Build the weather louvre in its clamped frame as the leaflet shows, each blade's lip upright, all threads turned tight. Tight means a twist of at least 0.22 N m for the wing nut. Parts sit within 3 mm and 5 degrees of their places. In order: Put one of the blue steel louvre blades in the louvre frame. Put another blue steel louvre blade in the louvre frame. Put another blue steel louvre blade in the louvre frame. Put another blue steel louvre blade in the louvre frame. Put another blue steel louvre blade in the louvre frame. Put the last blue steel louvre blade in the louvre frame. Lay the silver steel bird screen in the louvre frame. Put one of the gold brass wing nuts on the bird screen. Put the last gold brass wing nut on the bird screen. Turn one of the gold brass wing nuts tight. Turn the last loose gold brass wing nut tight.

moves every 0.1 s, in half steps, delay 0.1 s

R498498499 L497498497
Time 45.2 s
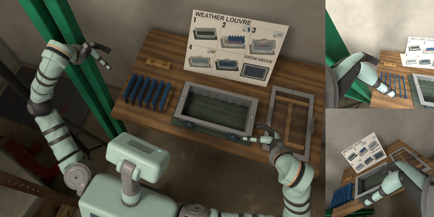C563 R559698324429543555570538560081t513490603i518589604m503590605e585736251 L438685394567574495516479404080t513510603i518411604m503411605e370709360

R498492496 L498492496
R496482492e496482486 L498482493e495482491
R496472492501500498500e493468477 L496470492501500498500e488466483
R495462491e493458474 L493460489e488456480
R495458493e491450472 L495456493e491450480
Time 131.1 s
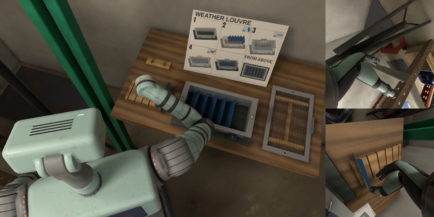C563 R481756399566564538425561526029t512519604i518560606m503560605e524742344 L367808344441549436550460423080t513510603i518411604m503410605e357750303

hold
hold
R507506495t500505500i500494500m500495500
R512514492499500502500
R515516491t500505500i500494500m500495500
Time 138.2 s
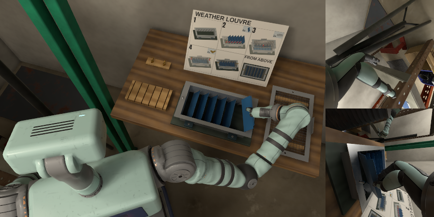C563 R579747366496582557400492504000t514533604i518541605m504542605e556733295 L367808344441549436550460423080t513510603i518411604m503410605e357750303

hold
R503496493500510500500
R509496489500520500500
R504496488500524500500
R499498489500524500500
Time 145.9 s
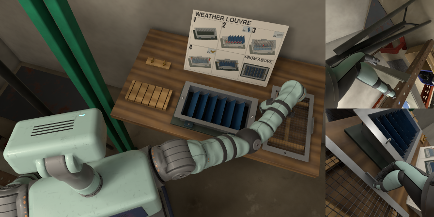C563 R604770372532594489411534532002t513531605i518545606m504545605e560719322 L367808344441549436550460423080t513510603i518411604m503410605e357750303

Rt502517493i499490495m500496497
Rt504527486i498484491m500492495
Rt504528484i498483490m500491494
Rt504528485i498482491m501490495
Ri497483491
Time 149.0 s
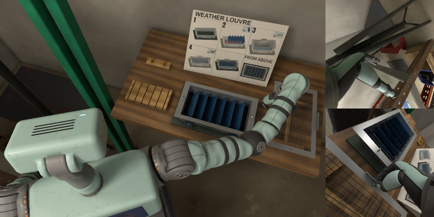C563 R604754371536592487413539531000t513533604i517542604m506544605e564714319 L367808344441549436550460423080t513510603i518411604m503410605e357751303

R485440503500510497500
R475448506498514499500
R463458511500522500500
R455468515500528500500
R452478515498530499500
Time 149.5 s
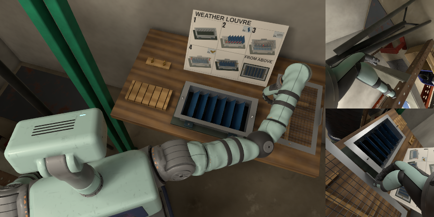C563 R598741374534592482418539543000t513533604i517542604m506544605e567708314 L367808344441549436550460423080t513510603i518411604m503410605e357751303

R449484515501532498500e501506493
R451488517501534498500
R453490516500534500500
R455492518500532500500
R458492517498532499500
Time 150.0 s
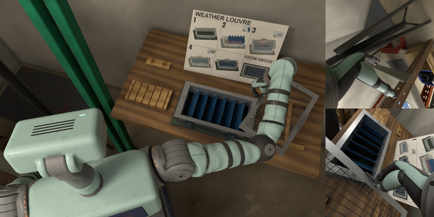C563 R584738379527592472435539566000t513533604i517542604m506544605e567709312 L367808344441549436550460423080t513510603i518411604m503410605e357750303

R461492517498532499500
R462492518500532500500
R462492518501532498500e498502506
R464494520501532498500
R466496519500532500500
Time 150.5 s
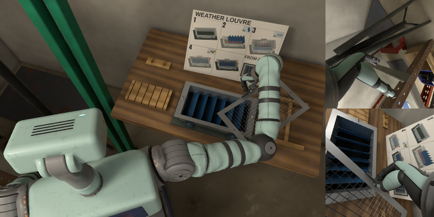C563 R574738385518592466459539582000t513533604i517542604m506544605e567708313 L367808344441549436550460423080t513510603i518411604m503410605e357750303

R466496519498532499500
R469496519498532499500
R469496519500532500500
R469498519500532500500
R472498519500532500500
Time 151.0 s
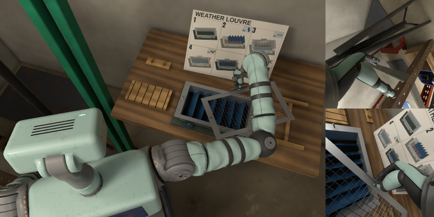C563 R564738391505592462489538592000t513533604i517542604m506544605e567705316 L367808344441549436550460423080t513510603i518411604m503410605e357750303

R473498517500532500500
R472498519497532500500e496490520
R472500519497532500500
R473500517500532500500
R477500512500528500500
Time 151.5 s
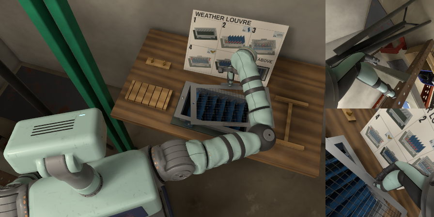C563 R556740397493592462518539590000t513533604i517542604m506544605e567702321 L367808344441549436550460423080t513510603i518411604m503410605e357750303

R480500509499524502500
R485498506500516500500
R490494502498510499500
R493494499
hold
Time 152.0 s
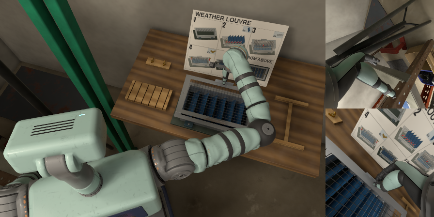C563 R553741400488592464531538587000t513533604i517542604m506544605e566700323 L367808344441549436550460423080t513510603i518411604m503410605e357750303

R500494497499500502500
hold
R498496496
R497506497496502499500
R497516500494504495500
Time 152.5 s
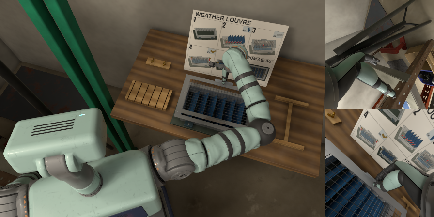C563 R553742400487592463532539586000t513533604i517542604m506544605e566700323 L367808344441549436550460423080t513510603i518411604m503410605e357750303

R499522502495502493500
R500524500497502495500
R498522499
R497516497
R498508496
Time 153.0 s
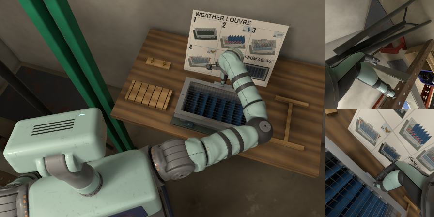C563 R553749400490592461535539585000t513533604i517542604m506544605e565703325 L367808344441549436550460423080t513510603i518411604m503410605e357750303

R498502496
R498500496
R500498497
R500496497
hold
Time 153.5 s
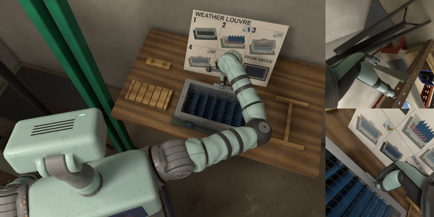C563 R553750400490592461535539585000t513533604i517542604m506544605e565704325 L367808344441549436550460423080t513510603i518411604m503410605e357750303

hold
R497496497
R496498499498500499500
R498500499
R500500497
R498502496
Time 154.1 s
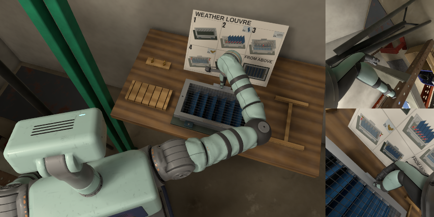C563 R553751401491592462535539585000t513533604i517542604m506544605e565704325 L367808344441549436550460423080t513510603i518411604m503410605e357750303

R498502496e496512502
R498502496
R497500497
R498498499
hold
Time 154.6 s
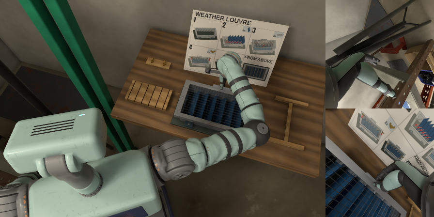C563 R552753400491592461535539585000t513533604i517542604m506544605e564706325 L367808344441549436550460423080t513510603i518411604m503410605e357750303

R498496496
hold
hold
hold
R498498499
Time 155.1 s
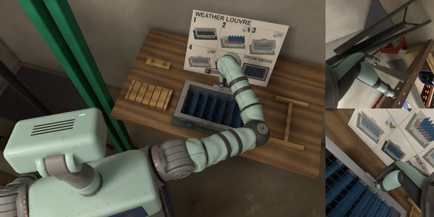C563 R552754400491592461535539585000t513533604i517542604m506544605e564707325 L367808344441549436550460423080t513510603i518411604m503410605e357750303

R498504499498500499500
R500504497
R500502497
R500502497497500500500
hold
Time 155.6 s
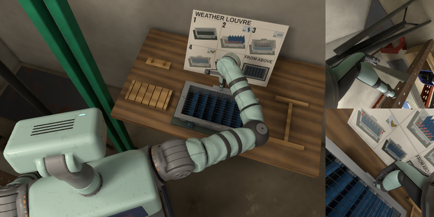C563 R553756401492592461535539585000t513533604i517542604m506544605e564708325 L367808344441549436550460423080t513510603i518411604m503410605e357750303

R497496497
hold
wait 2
R500496497500500500500t503515494i500492496m499495498
Rt500501500i500499500m500499500
Rt500499500i500501500m500501500
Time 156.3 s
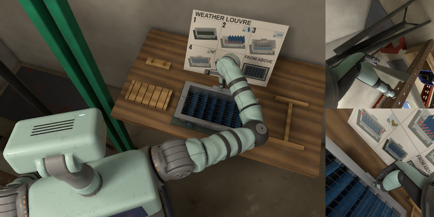C563 R553756401492592462535539585000t513532604i518543604m506544605e564708325 L367808344441549436550460423080t513510603i518411604m503410605e357750303

Rt500499500i500501500m500502500
Rt500499500i500502500m501503500
Rt500498499i500503500m501503500
Rt500492499i500511500m500509500
Rt500490500i500513501m499510500
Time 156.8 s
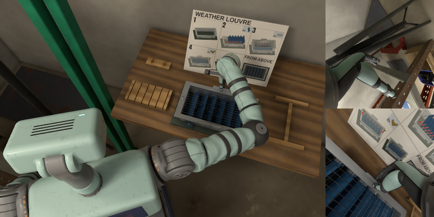C563 R553756401492592461535539585008t513528604i518547604m507549605e564708325 L367808344441549436550460423080t513510603i518411604m503410605e357750303

Ri500511501m497509501
hold
Rm498503500
Ri500501500
hold
hold
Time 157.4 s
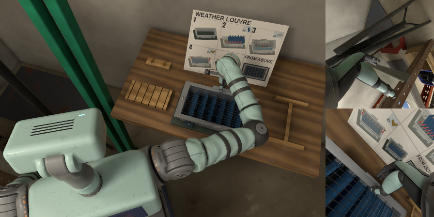C563 R553756401492592461535540585027t512519604i518558605m504559605e564708325 L367808344441549436550460423080t513510603i518411604m503410605e357750303

R498494499
R499486502
R493476505503498500500
R483470512503494500500
R463472517504488501500
R437478518507478503500
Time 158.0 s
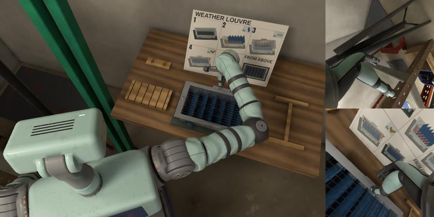C563 R549751404493592463531538587027t512519604i518558605m504559605e563706328 L367808344441549436550460423080t513510603i518411604m503410605e357750303

R418484519512472504500
R409488517512468504500e480530522
R407490517512468504500
R408490518513468506500
R407490517513468506500
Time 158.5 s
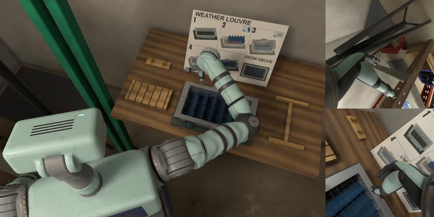C563 R524749410500596472502528596027t512519604i518558605m504559605e558712335 L367808344441549436550460423080t513510603i518411604m503410605e357750303

R407490517513468506500
R415492526513466506500e461536535
R426498535513466506500e454538538
R441504548512468504500e451532538
R457508560512468504500e447526540
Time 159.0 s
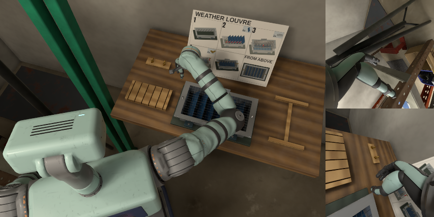C563 R503748420503599484470516594027t512519604i518558605m504559605e546720345 L367808344441549436550460423080t513510603i518411604m503410605e357750303

R464512566513468506500
R468514569513468506500
R468514569513470506500
R468514569515470504500
R469520560512474502500
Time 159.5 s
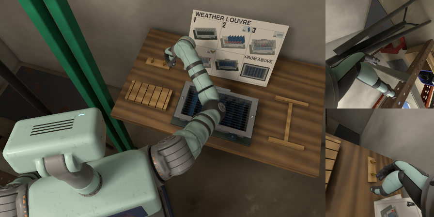C563 R493753440501600496442504581027t512519604i518558605m504559605e531723357 L367808344441549436550460423080t513510603i518411604m503410605e357750303

R468530549509484502500
R471536533506492502500
R478536518
R487530510
R493516502
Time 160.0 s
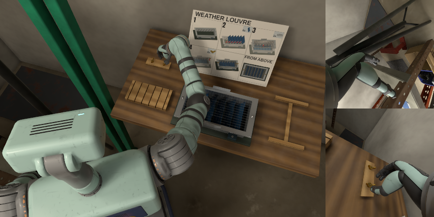C563 R486763450500600500435500576027t512519604i518558605m504559605e519724363 L367808344441549436550460423080t513510603i518411604m503410605e357750303

R498506499
hold
hold
hold
R500508497
R501520498
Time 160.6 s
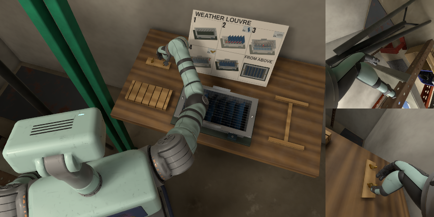C563 R486765450500600500435500576027t512519604i518558605m504559605e519724363 L367808344441549436550460423080t513510603i518411604m503410605e357750303

R500522497
R500520497
R500514497
R500508497
R498504496
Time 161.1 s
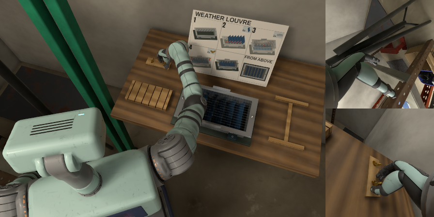C563 R486771450500600500435500576027t512519604i518558605m504559605e517726362 L367808344441549436550460423080t513510603i518411604m503410605e357750303

R498500496
hold
hold
Rt500503500i500498500m499498500
Rt500505500i500496500m499495500
Ri500496500
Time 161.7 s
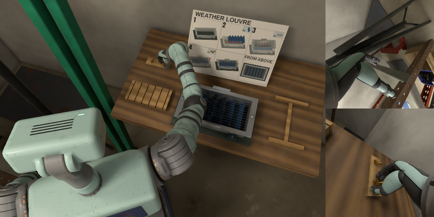C563 R486772450500600500435500576023t513522604i518557605m503557605e517726362 L367808344441549436550460423080t513510603i518411604m503410605e357750303

Rt500504500i500495500m500495500
Rt500504500i500495500m500495500
Ri500495500m500495500
Rt500504500i500495500m500495500
Rt500504500i500495500m500495500
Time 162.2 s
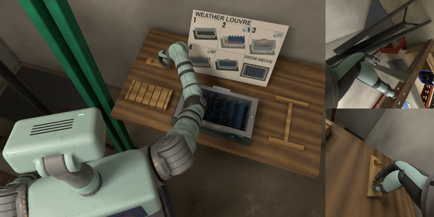C563 R486772450500600500435500576010t513527604i518550605m503550605e517726362 L367808344441549436550460423080t513510603i518411604m503410605e357750303

Rt500504500i500495500m501500500
Rt500501500i500498500m500499500
Rt500504499i500497499m500498499
Rt500505498i500497498m500496498
Rt501507498i500495498m500495498
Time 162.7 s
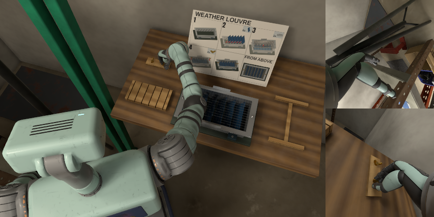C563 R486772450500600500435500576007t513529605i518547606m503549606e517726362 L367808344441549436550460423080t513510603i518411604m503410605e357750303

hold
hold
Ri499496499
hold
hold
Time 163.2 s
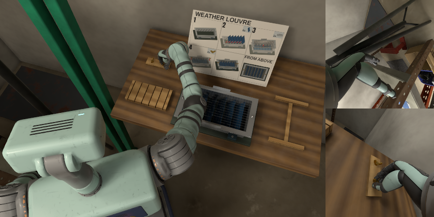C563 R486772450500600500435500576006t513529604i518547606m503548605e517726362 L367808344441549436550460423080t513510603i518411604m503410605e357750303

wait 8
Rt499506498m501497499
hold
hold
hold
R500492497
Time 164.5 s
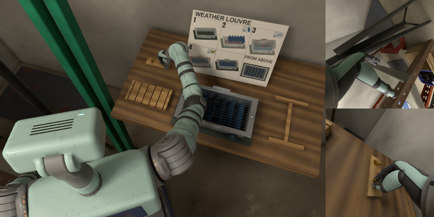C563 R486772450500600500435500576007t512529604i518547606m503549606e517726362 L367808344441549436550460423080t513510603i518411604m503410605e357750303

R500486497
R500474497
R500462497
R498448496
R499438492
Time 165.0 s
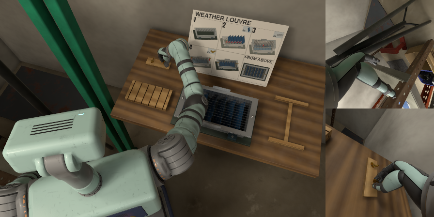C563 R486762450500600500435500576007t512529604i518547606m503549606e519724363 L367808344441549436550460423080t513510603i518411604m503410605e357750303

R506440477500498500500
R513450459
R520464437t501506499
R527476419
R529480410499498502500e563516441
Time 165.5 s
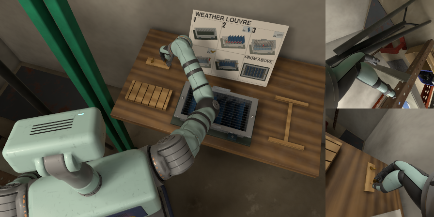C563 R491753437500600501435500576007t512529605i518547606m503549606e533725354 L367808344441549436550460423080t513510603i518411604m503410605e357750303

R529482407e563512438
R530482406497498500500e563502435
R530482409
R530482409498498499500
R529484407
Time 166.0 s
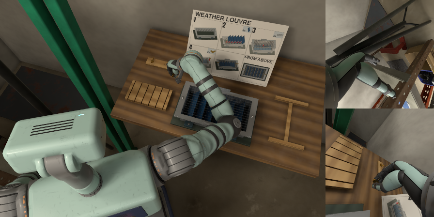C563 R499748412500600501434500575007t513529605i518547606m503549606e550725335 L367808344441549436550460423080t513510603i518411604m503410605e357750303

R528486412499498502500e543492427
R525490418e534496430
R521500432497498500500e525498438
R516508449
R509510466
